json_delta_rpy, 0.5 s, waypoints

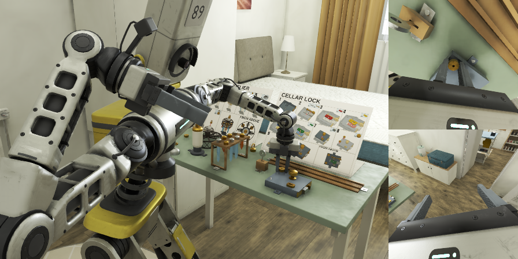R 251 -295 492, 90 13 -42, 24 -95 22, 110. L 349 473 41, 0 0 -100, 100 5 0, 24. Base. Camera 409 -784 652, -31 89 -34, 95 33 0

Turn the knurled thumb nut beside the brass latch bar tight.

{"right": {"position": {"x": 0.6, "y": 0.1, "z": -0.6}}, "left": {"position": {"x": 2.2, "y": 1.0, "z": 0.4}, "rotation": {"roll": 0.0, "pitch": -0.1, "yaw": -67.7}, "grip": 0.12}, "base": {"forward": -0.3, "left": 0.1, "turn_left": 0.0}}
